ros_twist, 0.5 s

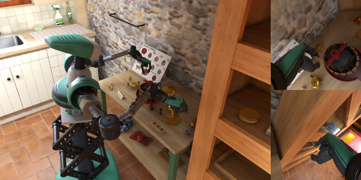R 555 -399 1061, 36 -21 -91, 79 -45 42, 18, tips 15 24 124, 15 70 126, 6 43 74, -10 40 66, -21 39 60. L 567 239 994, 2 0 -100, -100 -2 -2, 16, tips 14 -30 125, 24 -61 126, 6 -61 125, -10 -43 56, -22 -42 51. Base. Camera -2 -1305 1889, 25 80 -55, 95 -30 -1

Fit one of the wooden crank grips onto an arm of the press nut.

right_twist: {linear: {x: 0.000, y: 0.000, z: 0.000}, angular: {x: 0.00, y: 0.00, z: 0.00}}
right_gripper: {position: 0.018}
right_thumb: {thumb_x: 0.000, thumb_y: 0.000, thumb_z: 0.000}
right_index: {index_x: 0.000, index_y: 0.000, index_z: 0.000}
right_middle: {middle_x: 0.000, middle_y: 0.000, middle_z: 0.000}
right_ring: {ring_x: 0.000, ring_y: 0.000, ring_z: 0.000}
right_little: {little_x: 0.000, little_y: 0.000, little_z: 0.000}
left_twist: {linear: {x: -0.021, y: -0.011, z: -0.019}, angular: {x: -0.01, y: -0.01, z: -0.01}}
left_gripper: {position: 0.001}
left_thumb: {thumb_x: 0.000, thumb_y: 0.000, thumb_z: 0.000}
left_index: {index_x: 0.000, index_y: 0.000, index_z: 0.000}
left_middle: {middle_x: 0.000, middle_y: 0.000, middle_z: 0.000}
left_ring: {ring_x: 0.000, ring_y: 0.000, ring_z: 0.000}
left_little: {little_x: 0.000, little_y: 0.000, little_z: 0.000}
cmd_vel: {linear: {x: 0.000, y: 0.000}, angular: {z: 0.000}}
